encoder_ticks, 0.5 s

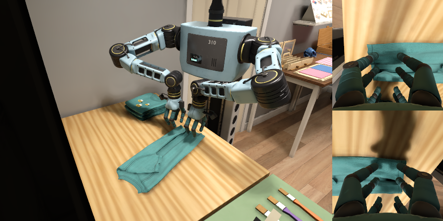R joints 75 33 -109 134 -119 77 105, 248 -59 70, -1 6 -100, -100 -1 1, 37, tips 18 -27 131, 19 27 131, -19 27 131, -19 -27 131. L joints 84 30 -117 135 63 -70 -68, 246 56 69, 0 -6 -100, 100 2 0, 38, tips 19 27 131, 19 -27 131, -19 -27 131, -19 26 131. Torso joints 720. Base. Camera 967 491 651, -66 -56 -50, -65 76 0
2899,2427,808,3575,692,2923,3241,37,18,-27,131,19,27,131,-19,27,131,-19,-27,131,3003,2385,718,3580,2762,1251,1271,38,19,27,131,19,-27,131,-19,-27,131,-19,26,131,720,0,0,2048

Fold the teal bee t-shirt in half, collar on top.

2899,2428,808,3574,692,2923,3241,37,18,-27,132,19,27,131,-19,27,131,-19,-27,131,3003,2384,718,3579,2763,1251,1271,37,19,27,131,19,-27,131,-19,-27,131,-19,27,131,720,2,-4,2064
